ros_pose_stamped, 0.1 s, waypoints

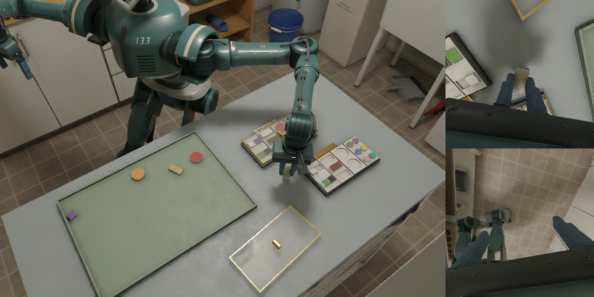R 310 -367 170, 0 0 -100, 0 -100 0, 110. L 193 597 64, 0 -1 -100, 38 -92 1, 21. Base. Camera 812 702 958, -54 -28 -79, -47 88 0
right_pose: {position: {x: 0.3103, y: -0.3668, z: 0.1698}, orientation: {x: -1.000, y: 0.000, z: 0.000, w: 0.000}}
right_gripper: {position: 0.1100}
left_pose: {position: {x: 0.1929, y: 0.5968, z: 0.0642}, orientation: {x: 0.981, y: 0.195, z: 0.000, w: 0.005}}
left_gripper: {position: 0.0211}
base: {forward: 0.0000, left: 0.0000, turn_left: 0.000}

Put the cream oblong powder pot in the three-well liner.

right_pose: {position: {x: 0.3104, y: -0.3666, z: 0.1703}, orientation: {x: -1.000, y: 0.000, z: 0.000, w: 0.000}}
left_pose: {position: {x: 0.1397, y: 0.6342, z: 0.0644}, orientation: {x: 1.000, y: 0.020, z: -0.002, w: 0.001}}
left_gripper: {position: 0.0121}
base: {forward: -0.0001, left: 0.0000, turn_left: 0.000}
